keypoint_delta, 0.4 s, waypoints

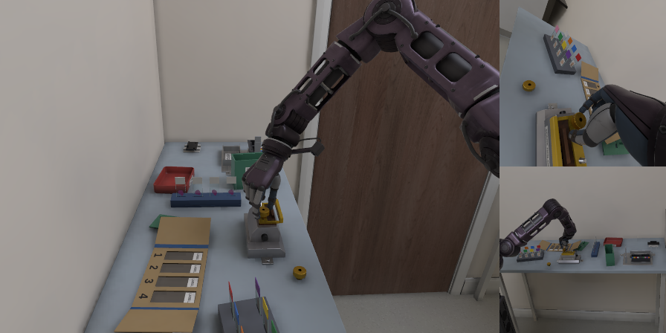R 40 384 634, 0 100 0, -63 0 -78, 20, tips 12 16 104, 14 62 106, 6 36 58, -8 34 52, -18 33 47. Base. Camera 476, 1 41 91, 100 -3 0

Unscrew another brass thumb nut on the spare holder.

R499500499520500462482501537t500500500i499500500m500500503r500500502l500500503 B500500500
